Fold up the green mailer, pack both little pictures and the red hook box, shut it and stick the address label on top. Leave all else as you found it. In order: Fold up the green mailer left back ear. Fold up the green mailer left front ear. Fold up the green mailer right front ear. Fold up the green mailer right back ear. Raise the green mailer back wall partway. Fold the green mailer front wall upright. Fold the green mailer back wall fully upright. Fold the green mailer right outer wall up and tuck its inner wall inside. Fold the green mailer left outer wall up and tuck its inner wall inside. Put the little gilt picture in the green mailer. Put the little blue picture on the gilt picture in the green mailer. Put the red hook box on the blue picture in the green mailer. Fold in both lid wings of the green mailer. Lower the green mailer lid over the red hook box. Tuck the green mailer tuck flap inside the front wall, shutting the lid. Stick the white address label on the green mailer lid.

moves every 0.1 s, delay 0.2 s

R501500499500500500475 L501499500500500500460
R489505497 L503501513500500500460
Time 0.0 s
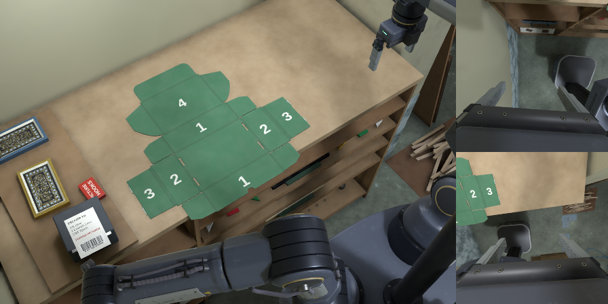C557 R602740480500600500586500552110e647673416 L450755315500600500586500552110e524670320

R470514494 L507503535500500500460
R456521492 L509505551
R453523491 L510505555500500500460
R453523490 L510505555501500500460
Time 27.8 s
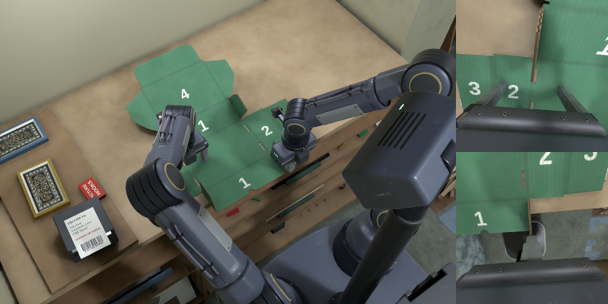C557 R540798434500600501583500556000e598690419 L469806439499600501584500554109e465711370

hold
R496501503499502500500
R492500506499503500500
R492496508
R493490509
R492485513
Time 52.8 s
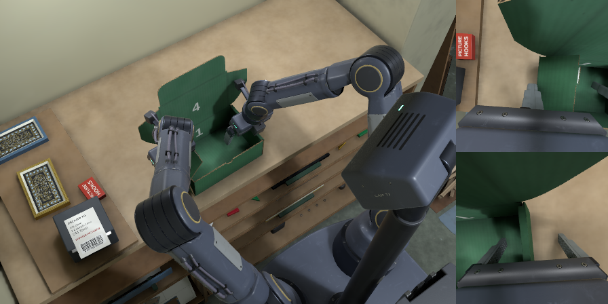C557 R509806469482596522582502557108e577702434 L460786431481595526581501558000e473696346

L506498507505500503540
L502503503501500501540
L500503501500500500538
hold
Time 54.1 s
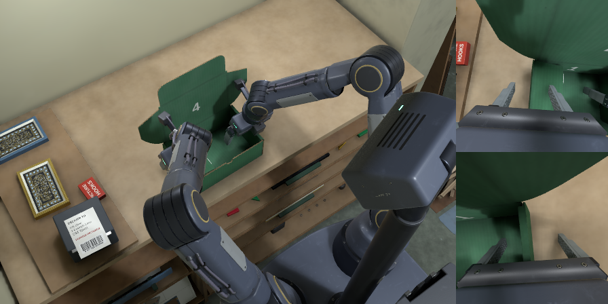C557 R509806469482596522582502557108e577702434 L464787435474589537581500559069e477694346

hold
hold
L503503503
L509505508
L510508510500500500494
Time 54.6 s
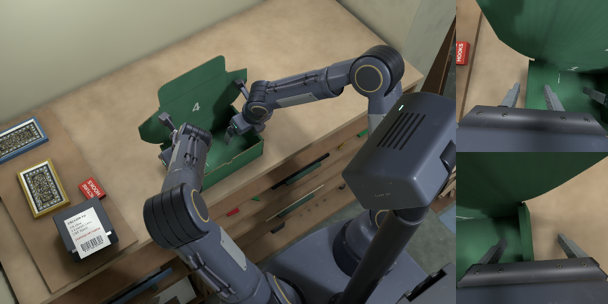C557 R509806469482596522582502557108e577702434 L464787435474589537581500559049e477694347

L506512507
L500513503501500501484
L497513501502500502500
L497514502503501501487e497503506
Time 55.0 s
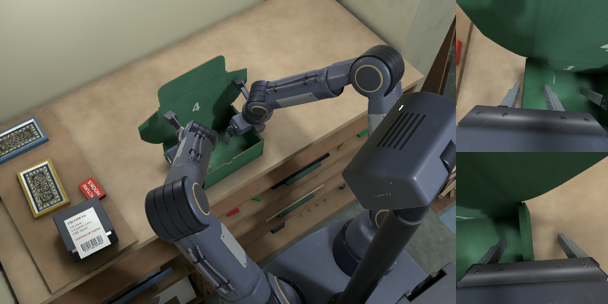C557 R509806469482596522582502557108e577702434 L467790438474589537581500559047e477695351

L495515501503500502500e496503506
L497514502503500502490e499503508
L495514501503500502492
L494515502502500501490
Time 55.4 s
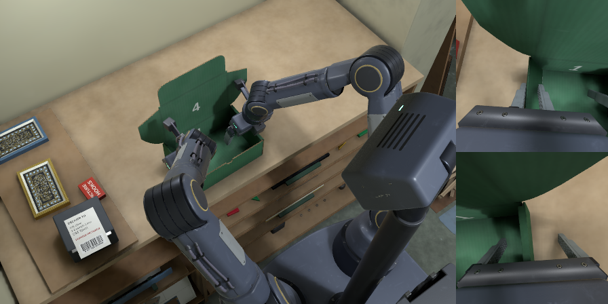C557 R509806469482596523582502557108e577701434 L465795438471587540581500559024e476696353

L494515502
L494513501
R504520497 L494511500
L495511500500500500494
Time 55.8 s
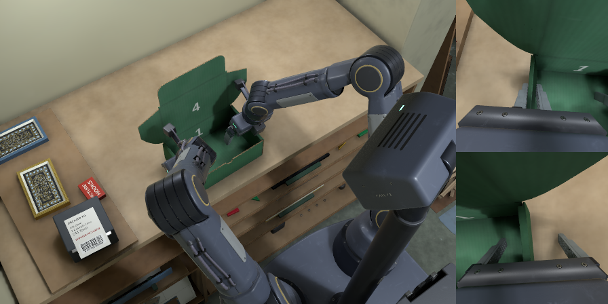C557 R509806469482596523582502557109e577701434 L463799438470585543581500558016e477697355

L496514500
L498517500
L498517500
L498518500
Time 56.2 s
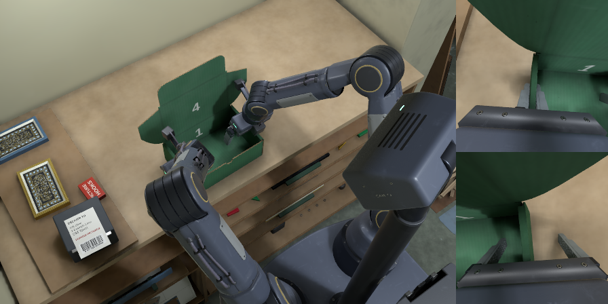C557 R509806469482596523582502557109e577701434 L462802438469585543581500558009e476697357

hold
hold
hold
hold
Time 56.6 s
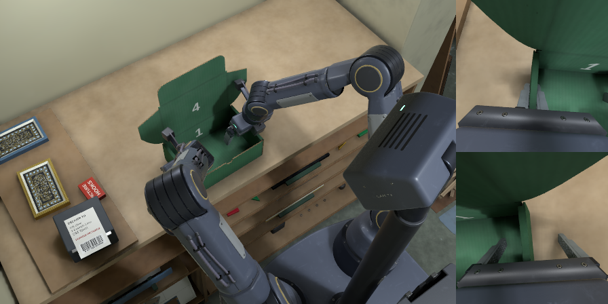C557 R509806469481596523582502557109e577701434 L462803438471586541581500558009e476698358

L496507501501499501508
L496503502499500500515
L496501502
hold
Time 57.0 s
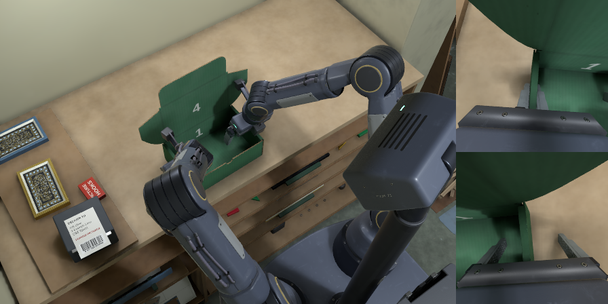C557 R509806469482596523582502557109e577702434 L462804437472587540581500558009e475698358

hold
R504517497 L498498502
R504501496 L499480500
R505481495 L501460496
